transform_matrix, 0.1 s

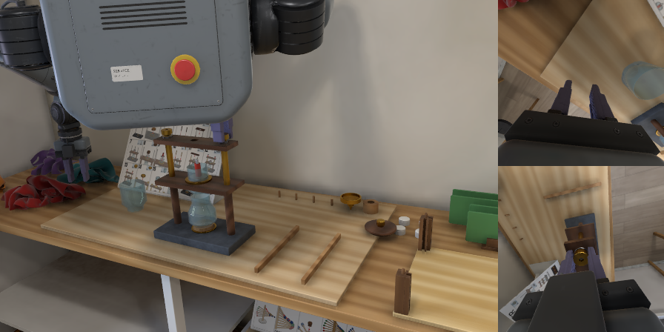R 271 -77 310, 0 -1 -100, -86 50 0, 27. L 500 400 143, -1 0 -100, 2 -100 0, 35. Base. Camera -848 -170 611, 94 3 -33, 1 -100 -7
right matrix: -0.503 -0.864 -0.003 0.271 -0.864 0.503 -0.006 -0.077 0.007 -0.001 -1.000 0.310; gripper: 0.027
left matrix: 1.000 0.015 -0.005 0.500 0.015 -1.000 0.004 0.400 -0.005 -0.004 -1.000 0.143; gripper: 0.035
base: 0.000 0.000 0.000

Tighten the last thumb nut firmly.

right matrix: -0.846 -0.533 -0.005 0.271 -0.533 0.846 -0.004 -0.077 0.007 -0.001 -1.000 0.310; gripper: 0.021
